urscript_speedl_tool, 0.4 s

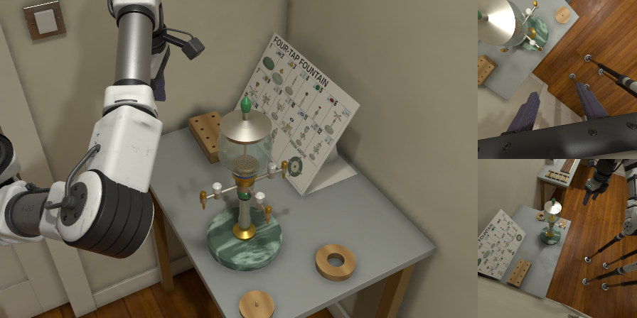R -151 561 754, 0 100 0, -11 0 -99, 60. Base. Camera 1063, 0 67 74, 100 0 0

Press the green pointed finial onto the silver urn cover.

halt
